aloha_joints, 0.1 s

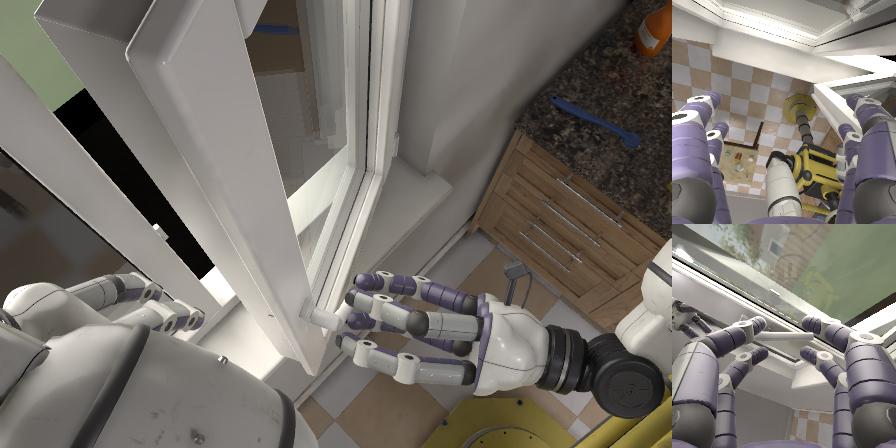R joints 150 8 -100 127 -144 62 93, 495 252 1462, 76 66 0, 34 -39 -86, 58, tips 29 -41 235, 29 42 235, -29 42 235, -29 -42 235. L joints 163 -4 141 53 14 115 -96, 551 550 1608, 0 0 -100, 42 -91 0, 202, tips 29 117 235, 29 -117 234, -29 -117 234, -29 117 234. Torso joints 615. Camera 350 366 2254, 32 -18 -93, -57 -82 -3
[2.851, -0.063, 2.459, 0.929, 0.253, 2.008, -1.683, 1.00, 0.029, 0.117, 0.235, 0.029, -0.117, 0.234, -0.029, -0.117, 0.234, -0.029, 0.117, 0.234, 2.618, 0.139, -1.745, 2.225, -2.510, 1.087, 1.625, 0.29, 0.029, -0.041, 0.235, 0.029, 0.042, 0.235, -0.029, 0.042, 0.235, -0.029, -0.042, 0.235, 0.615]

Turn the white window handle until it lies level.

[2.850, -0.063, 2.459, 0.925, 0.254, 2.011, -1.682, 1.00, 0.029, 0.117, 0.235, 0.029, -0.117, 0.234, -0.029, -0.117, 0.234, -0.029, 0.117, 0.234, 2.625, 0.073, -1.756, 2.155, -2.466, 1.120, 1.621, 0.17, 0.029, -0.029, 0.235, 0.029, 0.029, 0.235, -0.029, 0.029, 0.235, -0.029, -0.029, 0.235, 0.614]
